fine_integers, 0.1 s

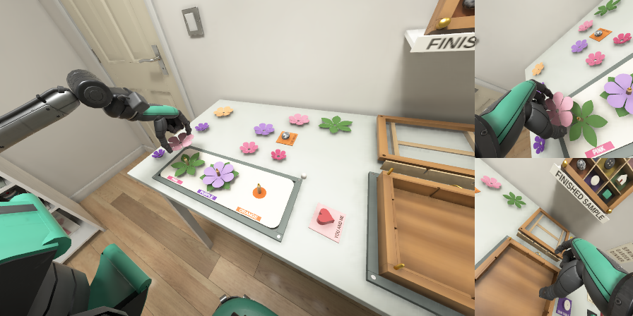R 480 -216 970, 0 0 -100, 100 -1 0, 57, tips 15 -2 124, 15 96 125, 6 43 74, -10 40 66, -22 39 59. L 421 422 903, 1 -1 -100, -100 0 -1, 44, tips 15 -6 125, 15 -86 125, 6 -43 71, -10 -40 62, -22 -39 57. Base. Head 31 30. Camera 201 47 1165, 57 45 -69, 50 -86 -15
48042,-21616,96994,-22262,-22150,36,5700,1514,-232,12403,1491,9592,12500,623,4343,7384,-955,3993,6566,-2160,3922,5920,42065,42185,90255,22158,-22269,184,4382,1482,-576,12452,1465,-8574,12532,604,-4341,7051,-950,-4040,6243,-2160,-3919,5700,0,0,0,5442,5185

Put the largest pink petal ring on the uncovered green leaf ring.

48096,-21623,96992,-22264,-22150,33,5726,1517,-289,12399,1496,9611,12497,624,4344,7395,-957,3984,6565,-2128,3927,5841,41747,42348,90319,22276,-22076,82,4033,1482,-805,12459,1475,-8328,12539,601,-4334,7107,-954,-4047,6223,-2060,-3916,5734,3,3,1,5442,5185
